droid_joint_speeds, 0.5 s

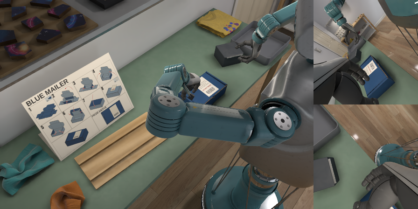R joints 103 76 -108 144 67 -76 -108, 377 -296 976, 79 -1 -62, -62 1 -79, 39, tips 15 20 124, 21 74 125, 4 74 126. L joints 116 44 -122 116 -63 33 136, 411 96 989, 10 -2 -99, 7 100 -2, 44, tips 15 -17 124, 21 -76 125, 4 -77 126. Torso joints 323. Base. Camera 36 785 1856, 39 -50 -77, -78 -63 1

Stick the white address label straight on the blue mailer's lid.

[0.06, 0.08, 0.05, 0.01, 0.10, -0.04, -0.10, 0.58, 0.000, 0.000, 0.000, 0.000, 0.000, 0.000, 0.000, 0.000, 0.000, 0.01, 0.09, 0.01, 0.01, 0.03, 0.06, -0.07, 0.53, 0.000, 0.000, 0.000, 0.000, 0.000, 0.000, 0.000, 0.000, 0.000, 0.000, 0.000, 0.000, 0.000]
